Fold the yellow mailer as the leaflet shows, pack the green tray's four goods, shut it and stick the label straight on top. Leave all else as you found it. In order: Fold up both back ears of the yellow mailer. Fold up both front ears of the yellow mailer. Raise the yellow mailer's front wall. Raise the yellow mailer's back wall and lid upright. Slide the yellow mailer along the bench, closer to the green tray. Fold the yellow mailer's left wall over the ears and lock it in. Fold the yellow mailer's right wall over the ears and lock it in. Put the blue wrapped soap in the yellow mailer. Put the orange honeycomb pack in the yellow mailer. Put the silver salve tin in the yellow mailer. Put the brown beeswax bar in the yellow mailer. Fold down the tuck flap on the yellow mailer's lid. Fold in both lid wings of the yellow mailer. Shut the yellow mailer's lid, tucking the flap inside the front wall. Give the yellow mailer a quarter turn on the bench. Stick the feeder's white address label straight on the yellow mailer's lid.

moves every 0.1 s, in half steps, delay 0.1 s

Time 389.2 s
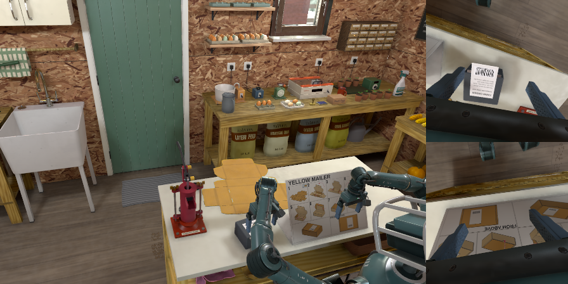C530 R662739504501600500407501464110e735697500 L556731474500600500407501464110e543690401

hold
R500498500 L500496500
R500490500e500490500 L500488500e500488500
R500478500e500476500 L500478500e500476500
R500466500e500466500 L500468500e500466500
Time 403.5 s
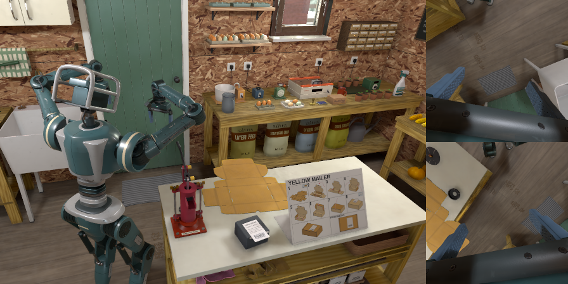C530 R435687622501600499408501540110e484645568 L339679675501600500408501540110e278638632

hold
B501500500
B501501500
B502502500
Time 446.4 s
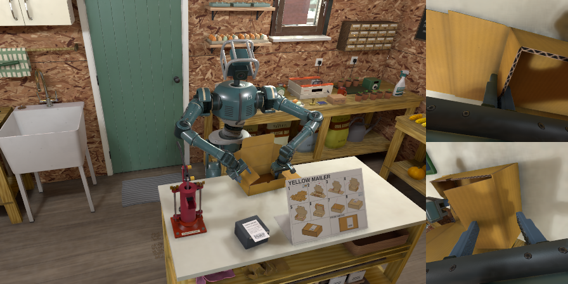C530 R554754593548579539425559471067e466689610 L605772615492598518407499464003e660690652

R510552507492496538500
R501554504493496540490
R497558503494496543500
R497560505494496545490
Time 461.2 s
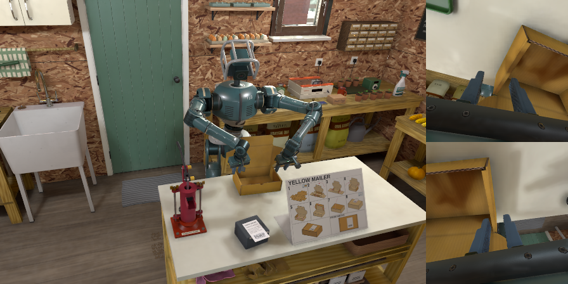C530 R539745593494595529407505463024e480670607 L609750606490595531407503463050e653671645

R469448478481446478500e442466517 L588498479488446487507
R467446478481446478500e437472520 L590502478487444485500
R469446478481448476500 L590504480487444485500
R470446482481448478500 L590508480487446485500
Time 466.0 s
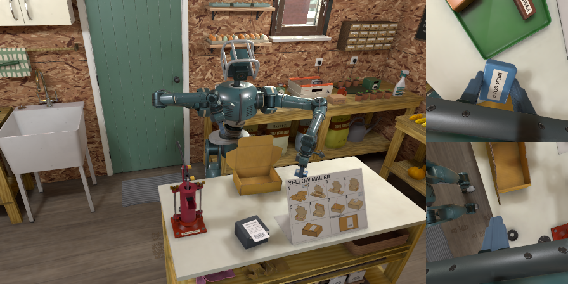C530 R520695614527596497520491402000e434656634 L630748594501600500454500411046e663669656

L373494493501546502500e443492439
L373498493501546502500e437498439
L373500493500544500500e431500441
L371500493500544500500e423500443
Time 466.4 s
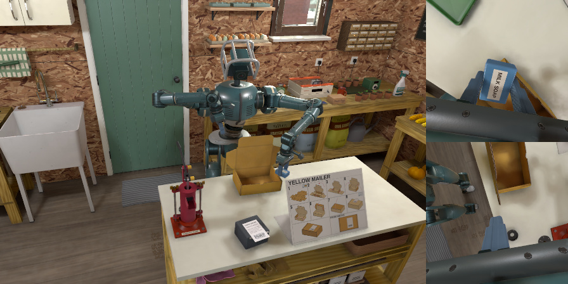C530 R520696614527596497520491402000e434656634 L603747593500600500427500432046e651667644

L371500493500546500500e416504445
L373500493501546502500e413506452
L377502494501544502500
L386510495500540500500
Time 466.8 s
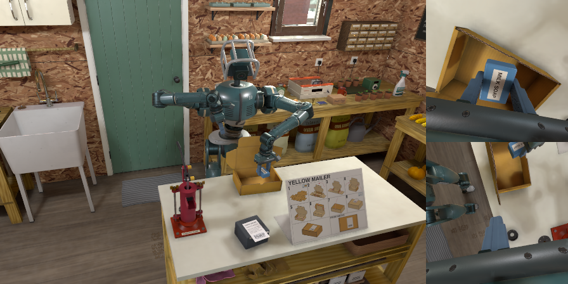C530 R520696614527596497520491402000e434656634 L575747592500600500409501460046e633668632

L424542497500526500500
L466574497498512501500
L493594498e481548493
Re502498499 L499596498e482550495
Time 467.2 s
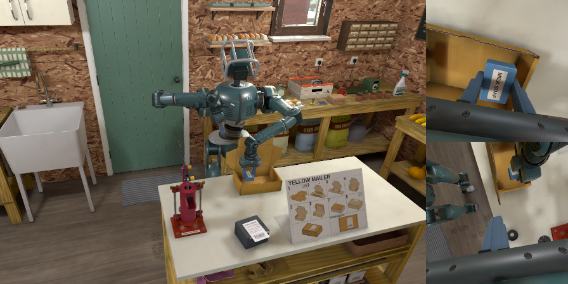C530 R520696614527596497520491402000e434656634 L558755591501600500402501479046e619675627

L500572500e487540498
L500546500500500500510
L502520499500500500507
hold
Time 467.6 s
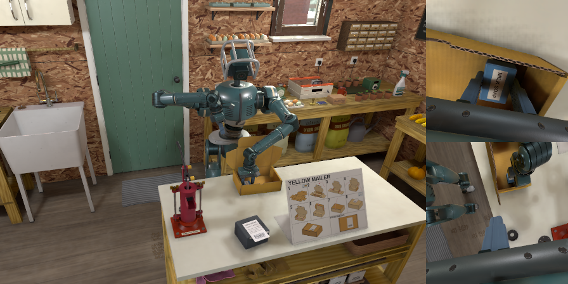C530 R520696614527596497520491402000e434656634 L558771591500600500402500479046e616683626

L502500499
hold
hold
L500442500
L504390501e524432505
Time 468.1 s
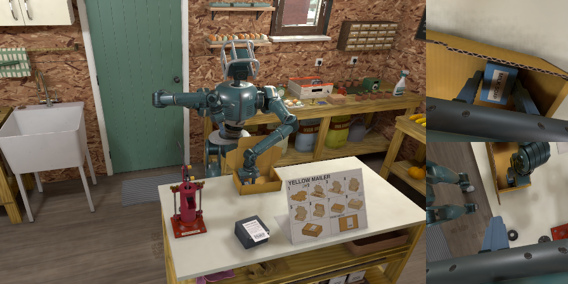C530 R520696614527596497520491402000e434656634 L558772591500600500402500480053e616684626

Re501494502 L528388504e543428513
L561422510500498500505e562446522
L599456511
L625484514502496499508
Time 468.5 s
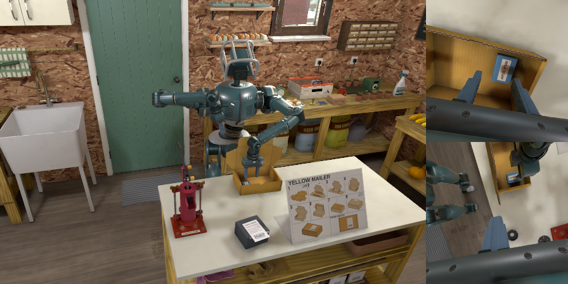C530 R520695614527596497520491402000e434655634 L564752592500600499402500479054e625671628

L634496518502494499500e601492554
L638498517502494499503e597490564
L635498515500496500500e591496570
L635498515500496500500e581498572
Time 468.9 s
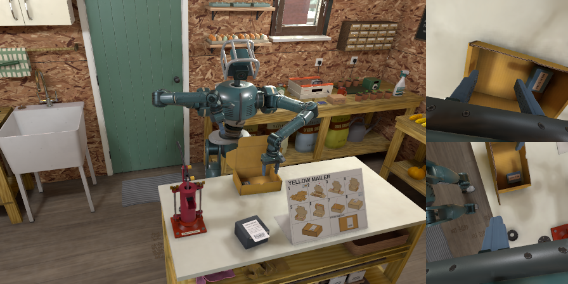C530 R520696614527596497520491402000e434655634 L592749595500600500403500475065e646668640

L636498517502496499500e570502571
L634500518502496499500e563504574
L634502516500496500500e553508570
L637506515500496500503e547512570
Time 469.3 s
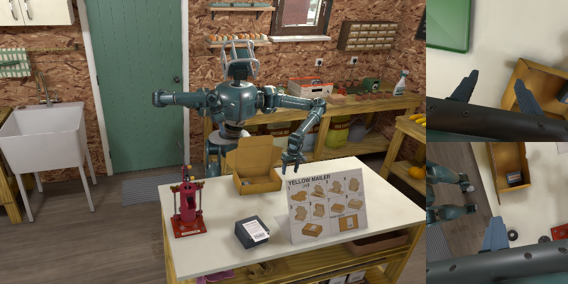C530 R520695614527596497520491402000e434655634 L621749598500600500404500473065e662669655

L635508515500496500500e536512558
L636510517502494499500
L634508516
L629514515500496500500
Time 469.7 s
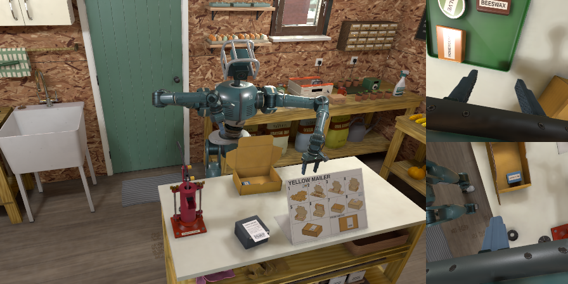C530 R520696614527596497520491402000e434655634 L650751601500600500405500469068e671671669

L607534511
L579552508499496498500e502520499
L545538504499498498500e498510494
L515514500
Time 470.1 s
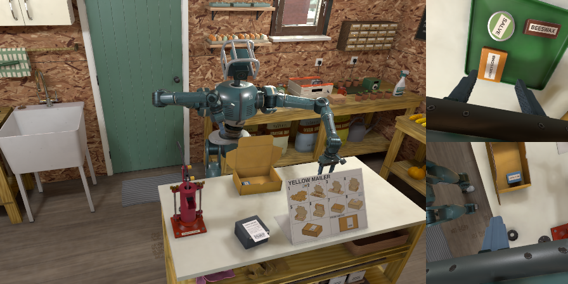C530 R520695614527596497520491402000e434655634 L674757603500600500406500467068e673676673

hold
hold
hold
hold
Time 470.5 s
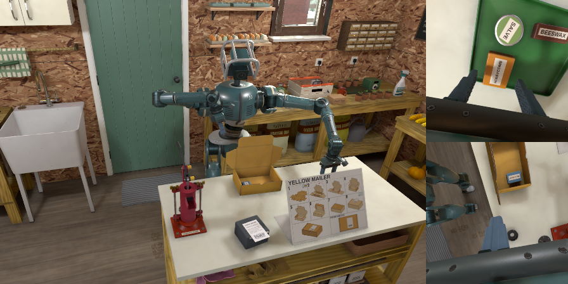C530 R520696614527596497520491402000e434655634 L675759603500600500406500467068e673676673

hold
L498500499
hold
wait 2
L499530498
